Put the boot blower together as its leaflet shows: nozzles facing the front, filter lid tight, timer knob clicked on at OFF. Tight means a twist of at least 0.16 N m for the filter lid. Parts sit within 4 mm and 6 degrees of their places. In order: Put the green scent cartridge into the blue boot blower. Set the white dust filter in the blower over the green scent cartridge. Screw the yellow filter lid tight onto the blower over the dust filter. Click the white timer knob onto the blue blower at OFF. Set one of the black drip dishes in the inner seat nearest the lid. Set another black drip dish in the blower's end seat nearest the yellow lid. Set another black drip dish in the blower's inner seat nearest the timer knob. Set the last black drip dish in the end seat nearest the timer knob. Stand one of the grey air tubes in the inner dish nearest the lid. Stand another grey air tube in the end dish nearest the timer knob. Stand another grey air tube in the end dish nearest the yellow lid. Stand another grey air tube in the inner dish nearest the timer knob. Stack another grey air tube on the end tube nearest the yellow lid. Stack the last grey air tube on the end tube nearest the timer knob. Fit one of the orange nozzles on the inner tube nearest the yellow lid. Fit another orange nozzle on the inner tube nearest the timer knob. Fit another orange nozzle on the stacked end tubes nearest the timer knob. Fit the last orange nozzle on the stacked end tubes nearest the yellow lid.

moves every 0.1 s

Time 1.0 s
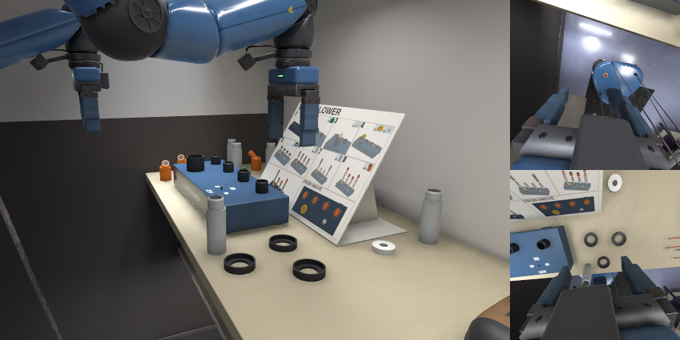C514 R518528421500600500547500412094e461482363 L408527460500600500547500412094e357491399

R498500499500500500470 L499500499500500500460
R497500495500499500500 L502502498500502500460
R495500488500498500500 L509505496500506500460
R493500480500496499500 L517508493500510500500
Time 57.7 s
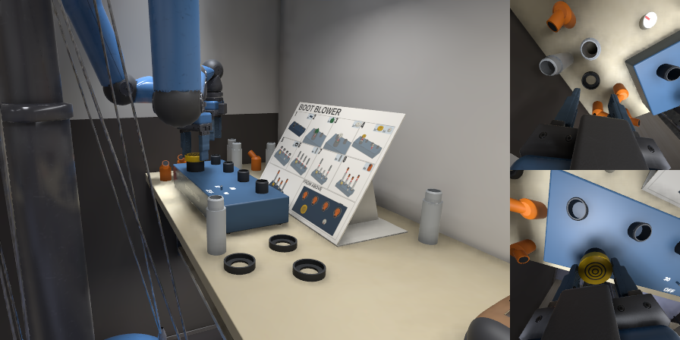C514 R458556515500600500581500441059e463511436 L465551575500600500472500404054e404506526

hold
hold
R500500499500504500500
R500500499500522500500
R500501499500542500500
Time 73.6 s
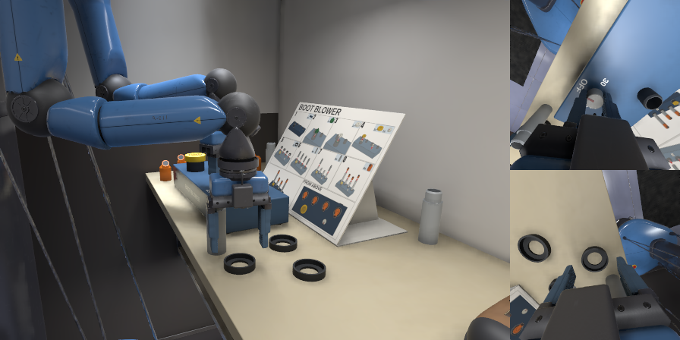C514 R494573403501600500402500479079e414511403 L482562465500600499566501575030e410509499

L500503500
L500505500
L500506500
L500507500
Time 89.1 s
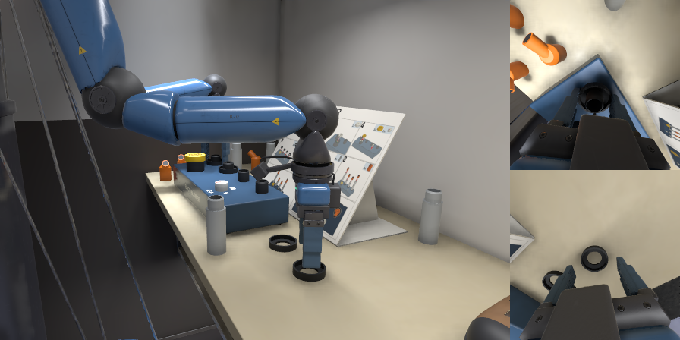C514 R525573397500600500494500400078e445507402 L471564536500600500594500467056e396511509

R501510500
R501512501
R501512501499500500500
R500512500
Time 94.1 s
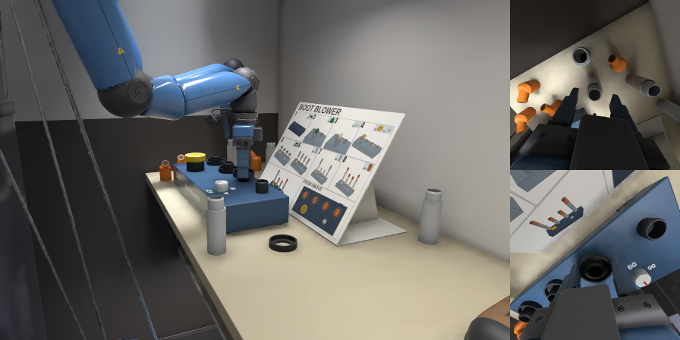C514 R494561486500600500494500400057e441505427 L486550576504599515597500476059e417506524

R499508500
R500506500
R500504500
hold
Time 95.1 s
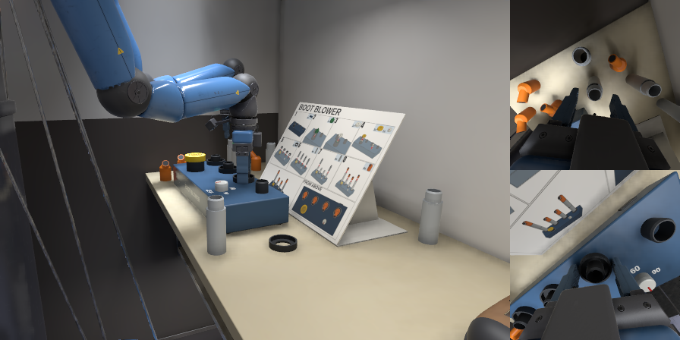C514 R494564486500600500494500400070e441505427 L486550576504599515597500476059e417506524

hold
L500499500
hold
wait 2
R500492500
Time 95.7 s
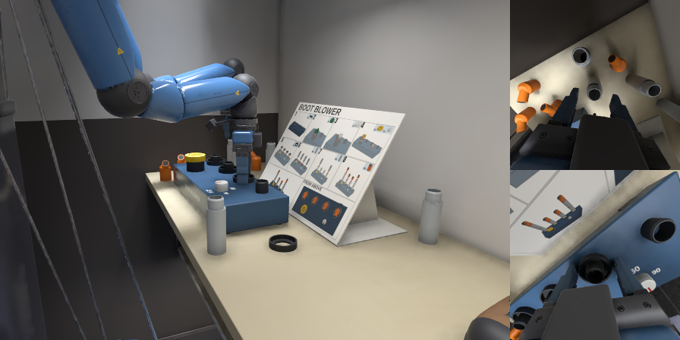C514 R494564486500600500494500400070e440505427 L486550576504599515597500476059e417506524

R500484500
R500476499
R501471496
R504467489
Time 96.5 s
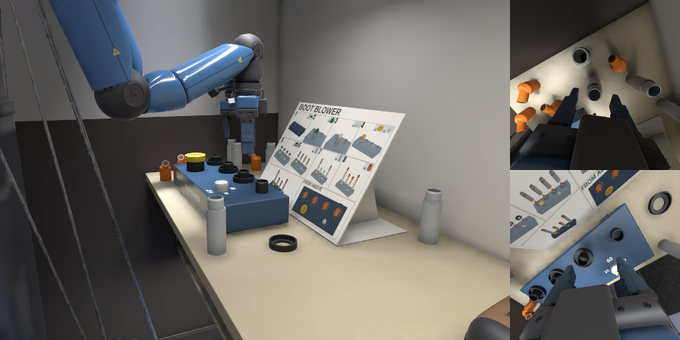C514 R499541474502600503495503400078e441506422 L486550576504599514597500476059e417506524

R517488457502500496500
R516497457
R515505458499499500500
R514514459497499503500
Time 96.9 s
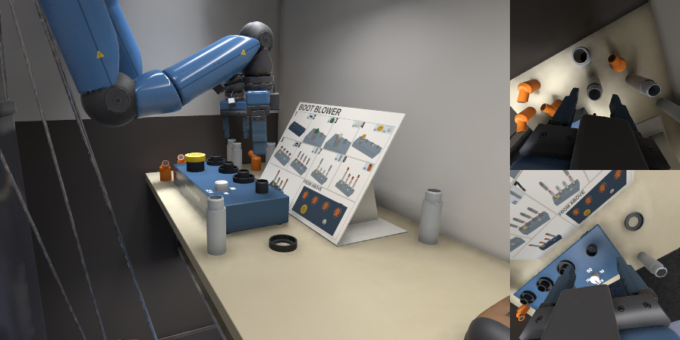C514 R505539455505600505496505400078e438508415 L486550576504599515597500476059e417506524

R513521461495500505500
R512529463496500504500
R512533465
R511536466
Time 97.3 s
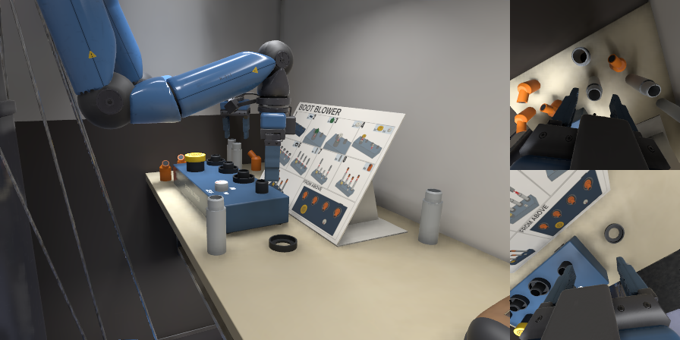C514 R511551439499600500496500400078e438509411 L486550576504599515597500476059e417506524

R510536469
R509534474500499499500
R507531480
R505526486
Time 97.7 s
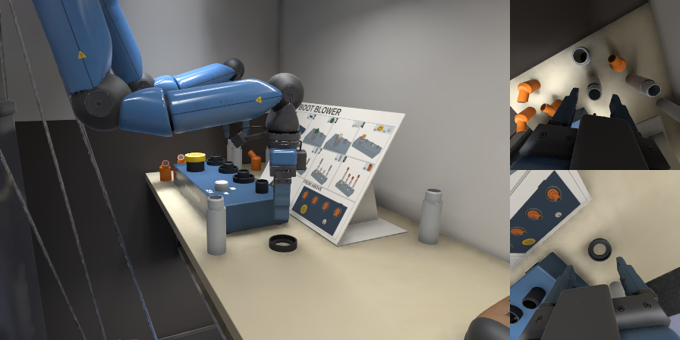C514 R515566427499600501497500400078e438509408 L486550576504599515597500476059e417506524

R503520491
R502512496 L500500500
R500506499
hold
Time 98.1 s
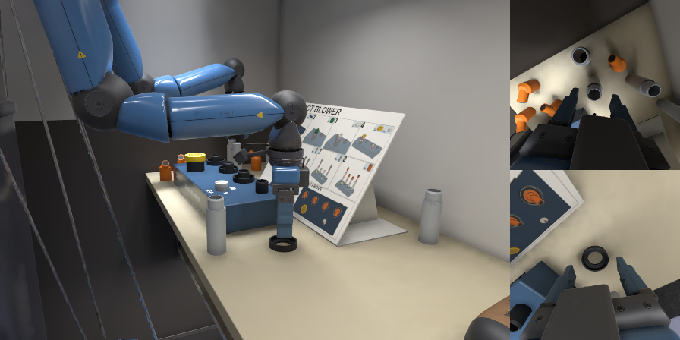C514 R516573425500600500497500400078e438509407 L486550576504599515597500476059e417506524

hold
R500500500
hold
hold
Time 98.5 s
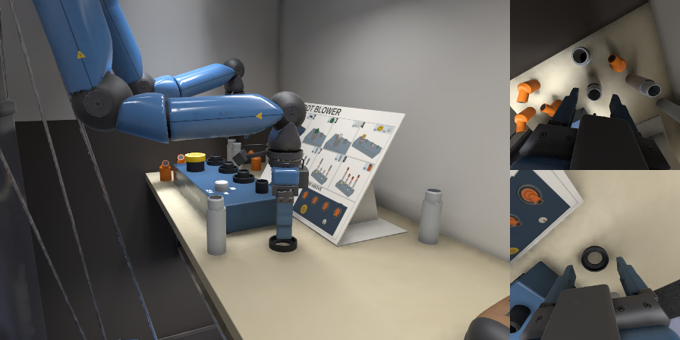C514 R516573425500600500497500400078e438509407 L486550576504599515597500476059e417506524

R500505500
R500510500
R500512500
R500512500
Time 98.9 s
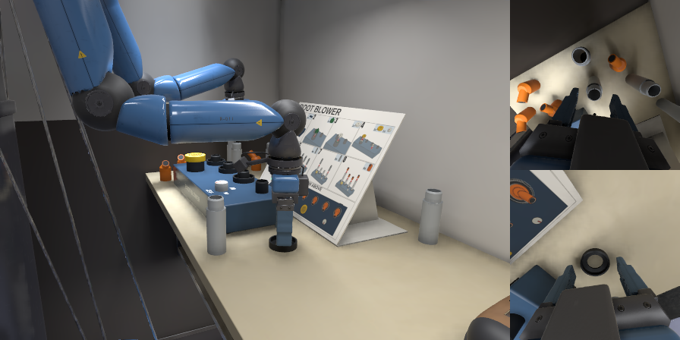C514 R516577425500600500497500400078e438509408 L486550576504599515597500476059e417506524

R500512500
R500511500500500500475
R500507500
R500503500
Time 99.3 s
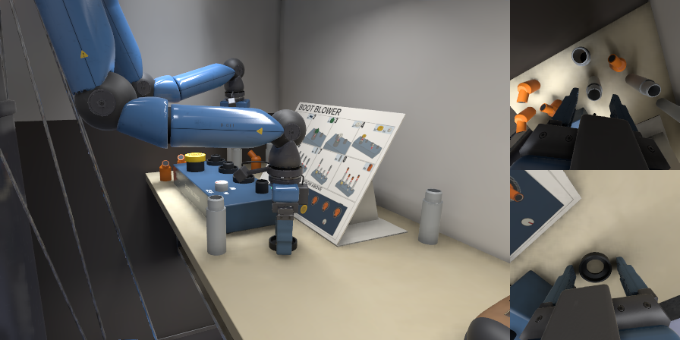C514 R516581425500600500497500400071e439509408 L486550576504599515597500476059e417506524

R500501500
hold
hold
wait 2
R500492500
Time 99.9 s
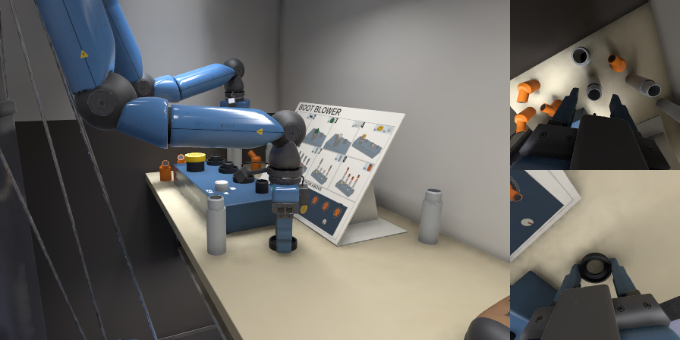C514 R516582425500600500497500400056e439509408 L486550576504599515597500476059e417506524

R500483500
R500473500
R499466501
R498461506
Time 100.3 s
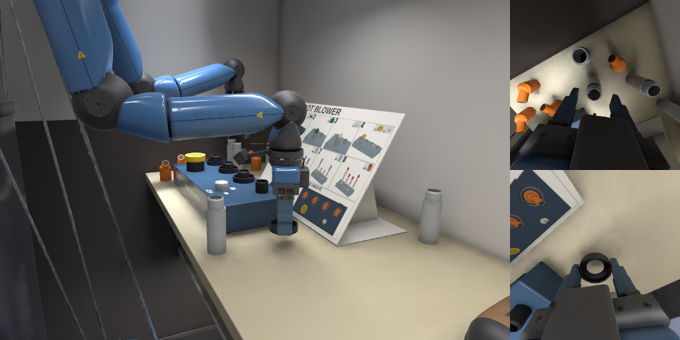C514 R516570425500600500497500400056e438509407 L486550576504599515597500476059e417506524

R497460512
R494465521
R492472529
R490481538
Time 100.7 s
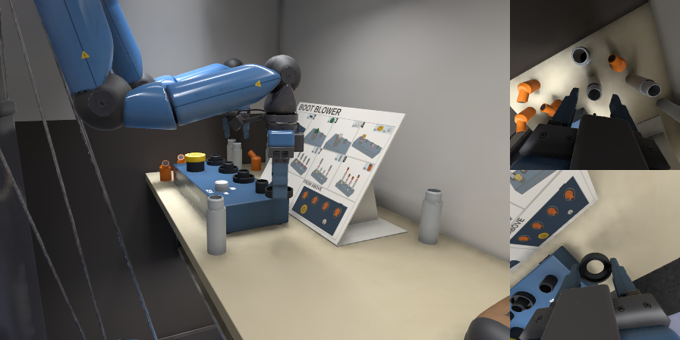C514 R513555434500600500497500400056e438509409 L486550576504599515597500476059e417506524

R487489545
R487494545
R488496541500500500500
R490497534
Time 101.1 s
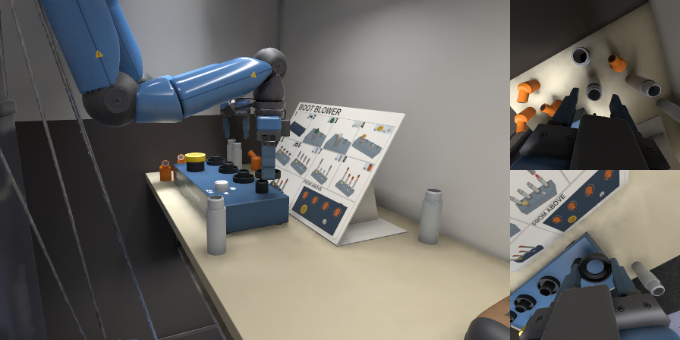C514 R508552453500600499497499400056e440508415 L486550576504599515597500476059e417506524

R492498526
R495498516
R498499508
R499500503
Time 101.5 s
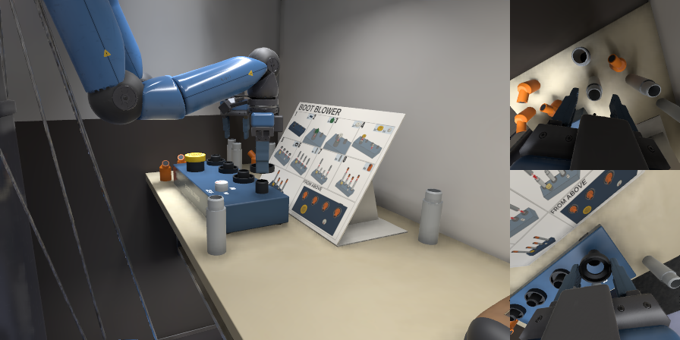C514 R506551461500600499497499400056e440507418 L486550576504599515597500476059e417506524

hold
R500499500
hold
R500500500
R500502500
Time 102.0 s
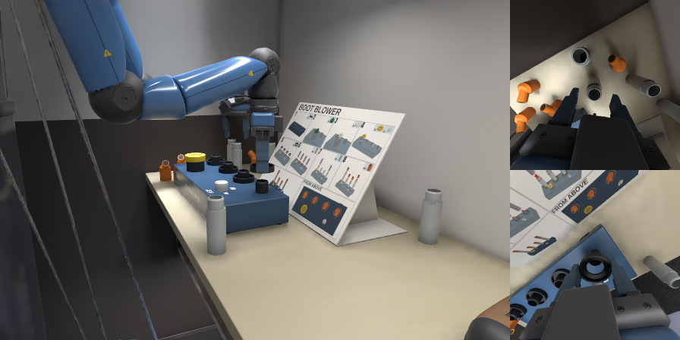C514 R506551461500600500497500400056e441507418 L486550576504599515597500476059e417506524

R500504500
R500505499
R500507499
R500509500
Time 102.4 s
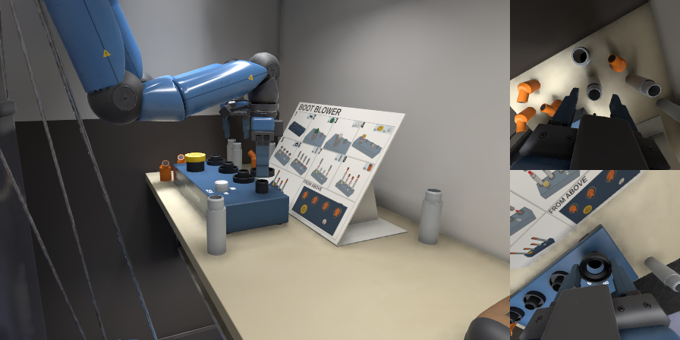C514 R506554461500600500497500400056e440507417 L486550576504599515597500476059e417506524

R500511500
R499512500
R500512500
R500511500
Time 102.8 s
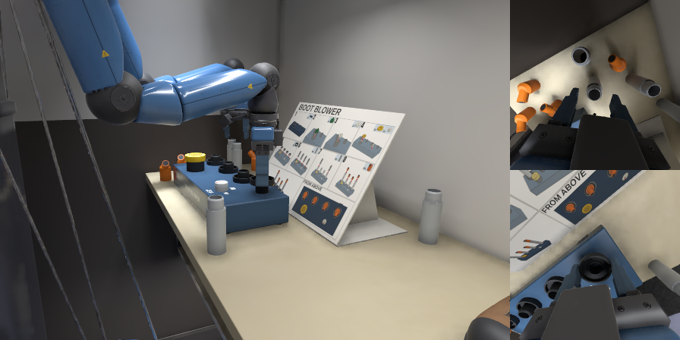C514 R506559461500600500497500400056e440508417 L486550576504599515597500476059e417506524

R500511500
R500510500
R500508500
R500505500
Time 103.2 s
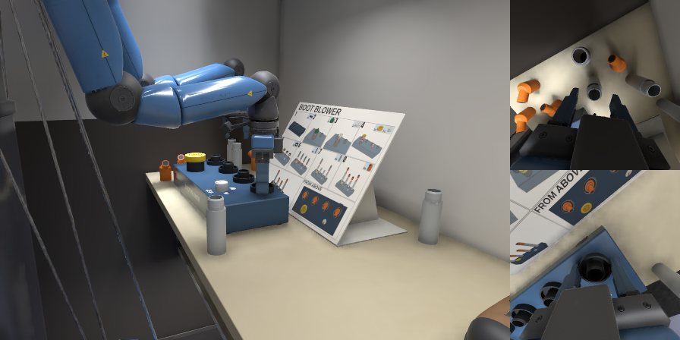C514 R506563461500600500497500400056e439508417 L486550576504599515597500476059e417506524

R500504500
hold
hold
R499501500500500500514 L500505500
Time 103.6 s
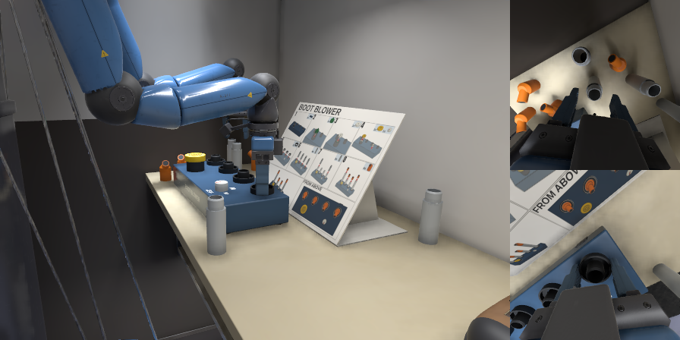C514 R506564461500600500497500400056e440508417 L486550576504599515597500476059e417506524

L500511500
L500516500
R500500500 L500521500
L500528500
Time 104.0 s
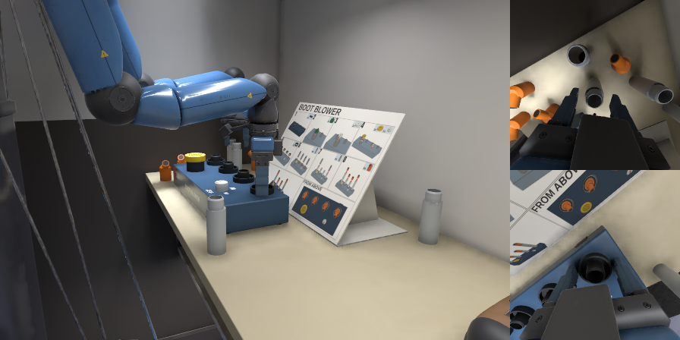C514 R506564461500600500497500400070e439508417 L486558576504599515597500476059e417506524

L500532500
L500529500
L500523500
L500517500500500500500
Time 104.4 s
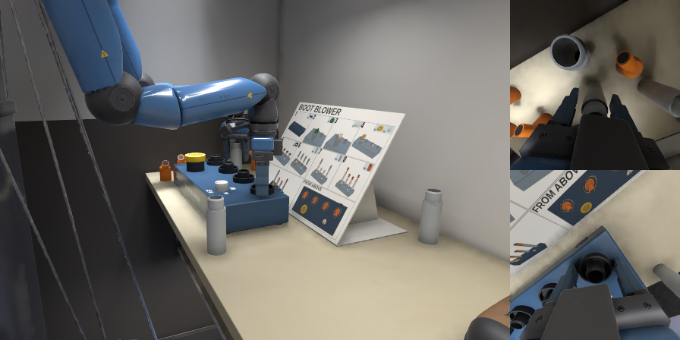C514 R506564461500600500497500400070e439508417 L486571576503599514597500476059e417506524

L499512500500500500472
L499507500
L500503500
hold
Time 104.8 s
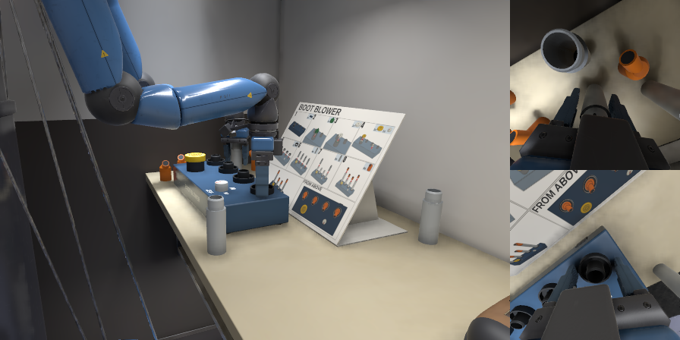C514 R506564461500600500497500400070e439508417 L486573576503599514597500476048e417506524

hold
hold
hold
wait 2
R500493500 L499494495500501500500
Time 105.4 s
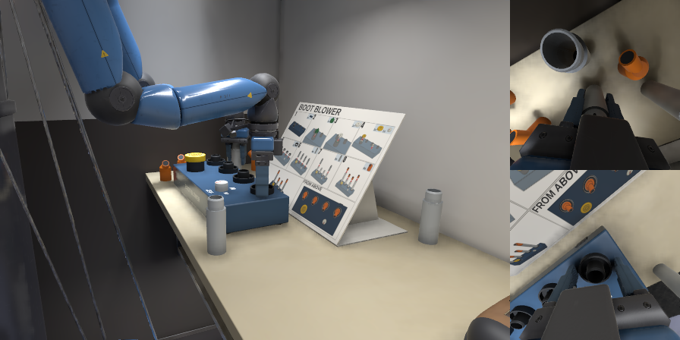C514 R506564461500600500497500400070e439508417 L486573576503599514597500476038e417506524

R500485499 L499487490500502500500
R499477498 L499480484500504500500
R498472496500499500500 L499473479499505500500
R495471491500497500500 L499466473499507500500
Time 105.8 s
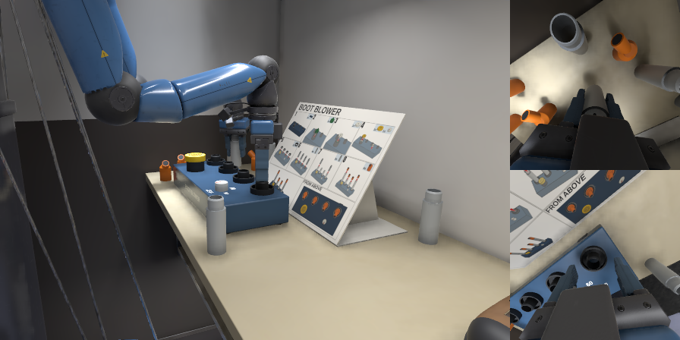C514 R505553460500600500498500400070e439508417 L486563568505599514595500469038e414507521

R491474485500494501500 L499461469500508500500
R487481477500491501500 L499459468500508500500
R484488470500489500490 L499460467499508501500
R480497463500487500500 L499463466499508501500
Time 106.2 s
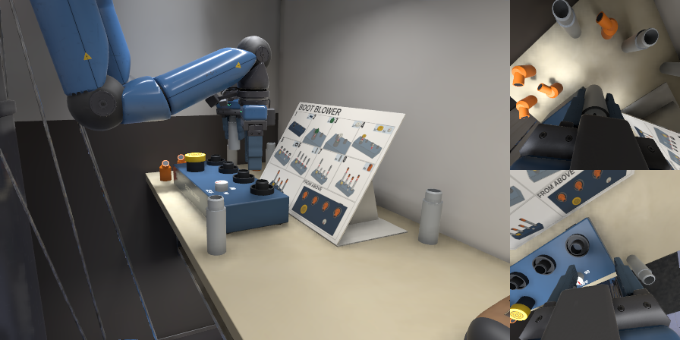C514 R499546449500600501513501401069e434509412 L485545553506599513591500458038e410509516

R478503458500486500500 L498468464500508500500
R477505457499485500500 L498477461500508500500
R476506457499485500500 L499486459499508500500
R478506461500486500500 L499496456499508500500
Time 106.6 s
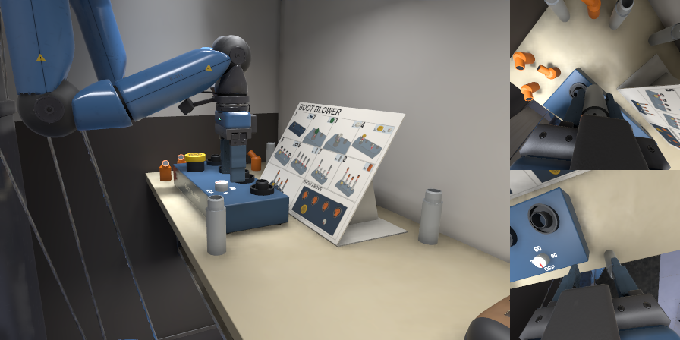C514 R489548430500600501535501406060e419511403 L484537536508599512585499447038e408509512

R482504467500488500500 L498504454500508500500
R486503474499491500500 L498509457500507500500
R490503480499494500500 L499511461499506500500
R494502488 L499510468499505500500
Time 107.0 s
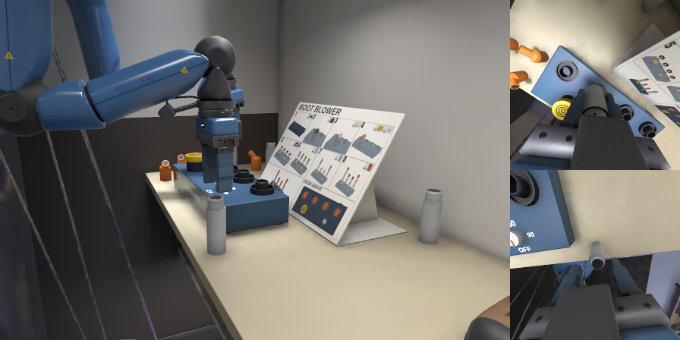C514 R483550419500600501546501411060e408510401 L483540518509599512579500438038e404510508

R497501494 L499508476499503500500
R499500497 L500505486500502500500
R500500499500499500500 L500502493500501500500
L500501497
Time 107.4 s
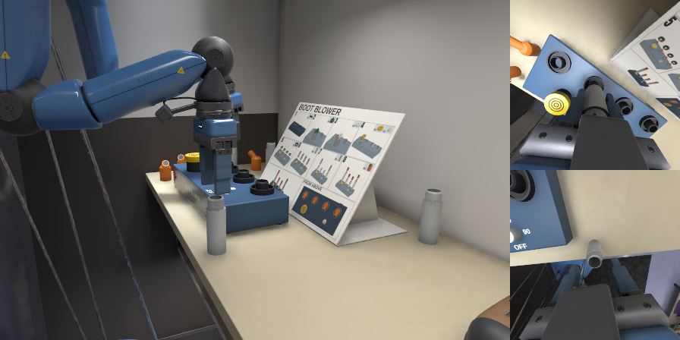C514 R483550418500600501547501412060e407510401 L483542512510599511577500436038e402510507

L500500499
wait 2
L500501500
L500504500
L500507500
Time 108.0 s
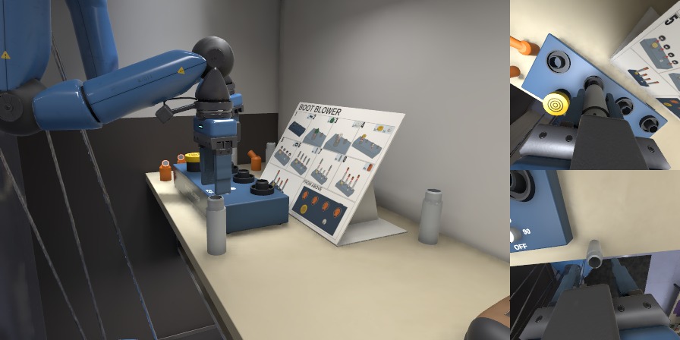C514 R483550418500600500547500412060e407510401 L483543512509599511577500437038e402510507

L499509500
L499511500
L500513500
L500514500
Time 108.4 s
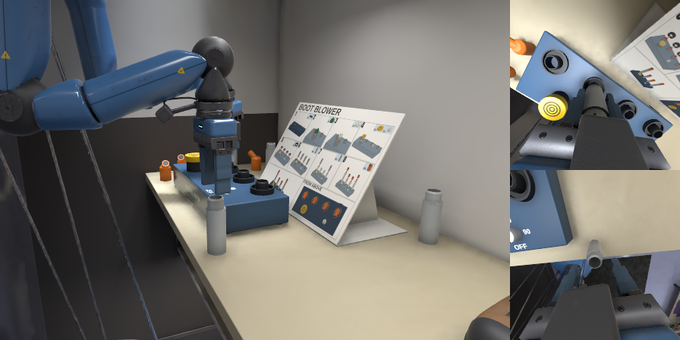C514 R483550418500600500547500412060e407510401 L483548512509599511577500436038e400511507

L500513500
L500511500
L500509500
L500507500
